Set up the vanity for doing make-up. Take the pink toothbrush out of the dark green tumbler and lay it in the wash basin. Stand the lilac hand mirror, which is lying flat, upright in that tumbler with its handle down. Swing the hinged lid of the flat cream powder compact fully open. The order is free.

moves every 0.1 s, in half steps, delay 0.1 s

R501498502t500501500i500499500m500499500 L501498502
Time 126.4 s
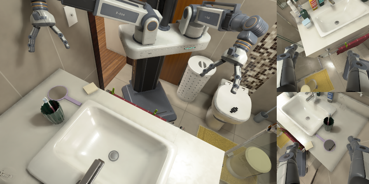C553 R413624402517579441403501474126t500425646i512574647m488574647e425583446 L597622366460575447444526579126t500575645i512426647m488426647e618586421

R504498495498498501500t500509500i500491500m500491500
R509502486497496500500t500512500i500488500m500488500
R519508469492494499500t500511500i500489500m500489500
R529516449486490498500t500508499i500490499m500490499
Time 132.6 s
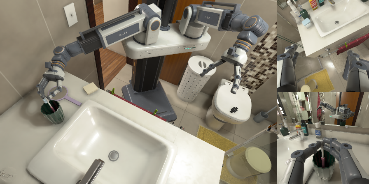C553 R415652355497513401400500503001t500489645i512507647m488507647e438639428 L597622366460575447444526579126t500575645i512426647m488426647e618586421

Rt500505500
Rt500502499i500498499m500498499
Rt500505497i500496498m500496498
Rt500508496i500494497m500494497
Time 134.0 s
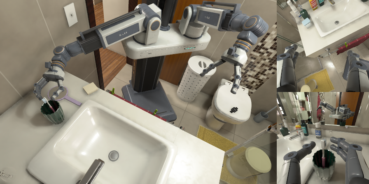C553 R415652355497513401400500503039t500471646i512528646m488528646e438639428 L597622366460575447444526579126t500575645i512426647m488426647e618586421

R502498503500506500500
R502498503500510500500
R505498504500514500500
R507498502497516500500
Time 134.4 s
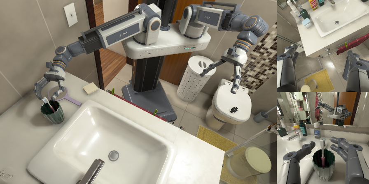C553 R415653355491513401400500509040t500471645i512528646m488528646e441639428 L597622366460575447444526579126t500575645i512426647m488426647e618586421

R507498502497516500500
R504500502500516500500
R504500502500518500500
R507500502500518500500
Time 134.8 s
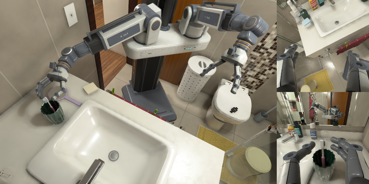C553 R416653355479512403402500521040t500471645i512528646m488528646e449639428 L597622366460575447444526579126t500575645i512426647m488426647e618586421

R505498504500516500500
R505498504500516500500
R504498502500516500500
R504498502500512500500
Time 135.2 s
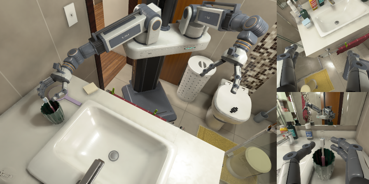C553 R417653356469512406405500531040t500471645i512528646m488528646e454639428 L597622366460575447444526579126t500575645i512426647m488426647e618586421

R504498502500506500500
hold
hold
hold
R499500496t500505500i500495500m500495500
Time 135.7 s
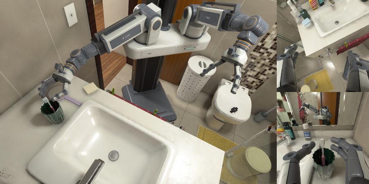C553 R417653356466512407406500535040t500471645i512528646m488528646e457639427 L597622366460575447444526579126t500575645i512426647m488426647e618586421

R498502491
R499502488t500505500
R499500488t500505500i500495500m500495500
R501500492t500505500i500495500m500495500
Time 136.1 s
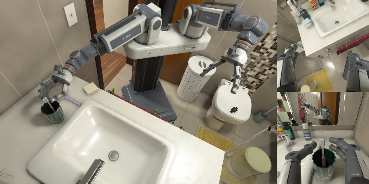C553 R416654354465512407406500535030t500476645i512524646m488524646e456640426 L597622366460575447444526579126t500575645i512426647m488426647e618586421

Rt500505500
Rt500505500i500495500m500495500
Rt500505500i500495500m500495500
Rt500505500
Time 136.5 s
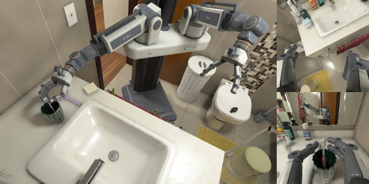C553 R417654353466512407406500535019t500482645i512518646m488518646e456640425 L597622366460575447444526579126t500575645i512426647m488426647e618586421

Rt500505500i500495500m500495500
Rt500505500i500495500m500495500
Rt500505500i500495500m500495500
Rt500499500i500498500m500499500
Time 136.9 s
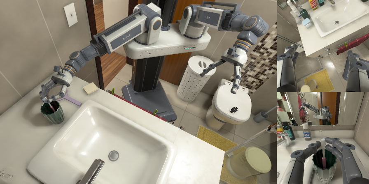C553 R417654353466512407406500535009t500487646i512513647m488513647e456640425 L597622366460575447444526579126t500575645i512426647m488426647e618586421

Rt500503498i500498499m500498499
Rt500507496i500495497m500495497
Rt500511495i500493497m500493497
hold
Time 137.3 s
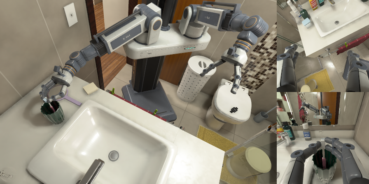C553 R417654353466512407406500535007t500488645i512512646m488512646e456640425 L597622366460575447444526579126t500575645i512426647m488426647e618586421

Rt500509497
Rt500508497
hold
hold
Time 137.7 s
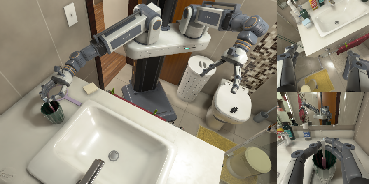C553 R417654353466512407406500535006t500489645i512512646m488513646e456640425 L597622366460575447444526579126t500575645i512426647m488426647e618586421

R501482502
R501464502
R501434502
R501408502
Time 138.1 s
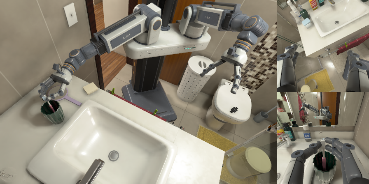C553 R417647353466512407406500535006t500489645i512512646m488513646e456634425 L597622366460575447444526579126t500575645i512426647m488426647e618586421

R501386502
R504378499501500502500
R522386489507494502500
R545408474514486505500
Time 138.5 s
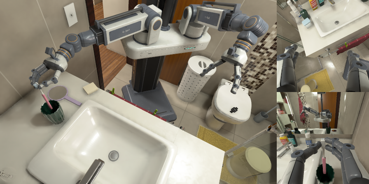C553 R418624352467514407406498533006t500489645i512512646m488513646e458615425 L597622366460575447444526579126t500575645i512426647m488426647e618586421

R572446457523478508500
R593478441530472510500
R604502436534468512500
R604518436538468514500
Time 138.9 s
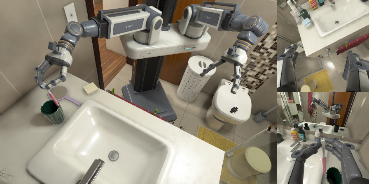C553 R436618341483531407402487514006t500489645i512512646m488513646e464603416 L597622366460575447444526579126t500575645i512426647m488426647e618586421

R597540443536468515500
R591560448536468515500
R583576454536468518500
R578584457536470518500
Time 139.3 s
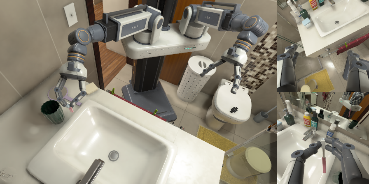C553 R456631330498554416404475486006t500489645i512512646m488513646e471601401 L597622366460575447444526579126t500575645i512426647m488426647e618586421

R573588461536472518500
R573590461535472521500
R575590460534472522500
R575590460533474525500
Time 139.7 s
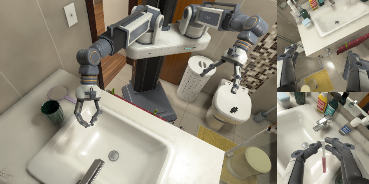C553 R471651321503574432414468461006t500489645i512512646m488513646e479608385 L597622366460575447444526579126t500575645i512426647m488426647e618586421

R576590461532476526500
R576590461530476527500
R576590461529476529500
R575590460528476531500
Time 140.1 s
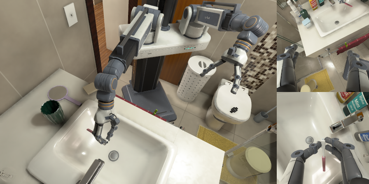C553 R487671313498587451430463439006t500489645i512512646m488513646e494617368 L597622366460575447444526579126t500575645i512426647m488426647e618586421

R577590460527478533500
R576592461524480532500
R571592465521480532500
R562592469519484529500
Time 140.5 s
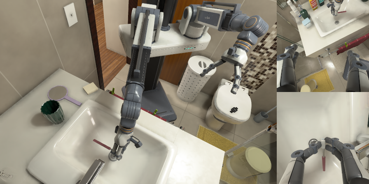C553 R500689306485592464447461424006t500489645i512512646m488513646e509627355 L597622366460575447444526579126t500575645i512426647m488426647e618586421

R539590481510490517500
R515584494503496508500
R502570503
R501552504
